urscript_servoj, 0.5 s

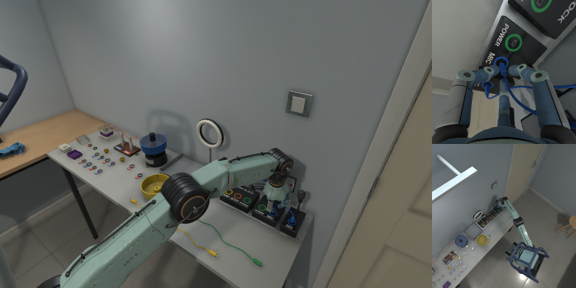R joints 21 48 43 8 69 -23, 649 -238 85, 18 0 -98, 98 0 18, 21, tips 0 -18 146, 15 9 146, -16 10 146. Torso joints 177. Base. Camera -34 -437 818, 68 49 -54, 58 -82 -1
servoj([0.3736, 0.8430, 0.7549, 0.1404, 1.2027, -0.4028])
rq_move(217)
set_thumb([0.000, -0.018, 0.146])
set_index([0.015, 0.009, 0.146])
set_middle([-0.016, 0.010, 0.146])
set_torso([0.177])
set_base([0.000, 0.000, 0.0000])

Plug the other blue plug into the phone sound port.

servoj([0.3737, 0.8428, 0.7556, 0.1408, 1.2016, -0.4035])
rq_move(244)
set_thumb([0.000, -0.011, 0.146])
set_index([0.008, 0.005, 0.146])
set_middle([-0.010, 0.006, 0.146])
set_base([0.000, 0.000, 0.0003])
